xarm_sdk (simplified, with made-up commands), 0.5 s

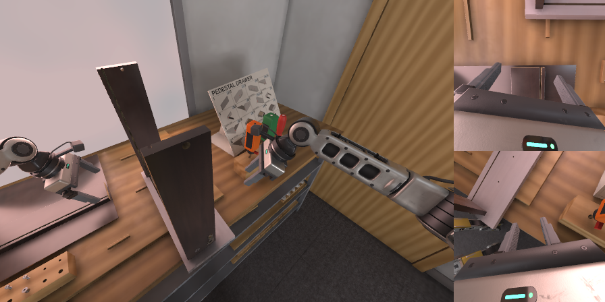R 468 -112 131, 13 53 -84, 97 -24 0, 44. L 517 383 87, 25 -30 -92, -93 -33 -15, 110. Base. Camera 124 -8 540, 75 -8 -66, -10 -99 0
right.set_servo_cartesian([467.5, -111.7, 130.7, -180.0, -33.2, 75.8])
right.set_gripper_position(342)
left.set_servo_cartesian([516.8, 382.7, 87.2, -170.9, -21.1, -73.7])
left.set_gripper_position(848)
base.move(0.0, 0.0, 0.0)

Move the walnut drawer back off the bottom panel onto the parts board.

left.set_servo_cartesian([537.2, 361.4, 89.4, -178.3, -37.5, -60.5])
